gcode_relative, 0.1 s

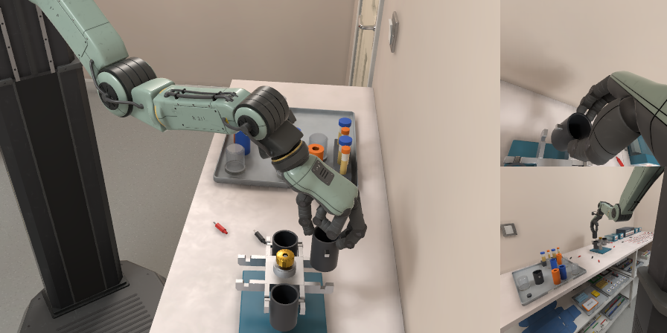R 778 283 209, 0 0 -100, 84 55 0, 44, tips 19 23 149, 31 87 150, 8 86 150, -13 52 67. Base. Camera 1317 -233 883, -68 44 -58, 54 84 0

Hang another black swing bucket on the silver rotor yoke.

G91 G1 X-0.4 Y-0.2 Z-11.0 A0.0 B0.0 C0.0 S29.7
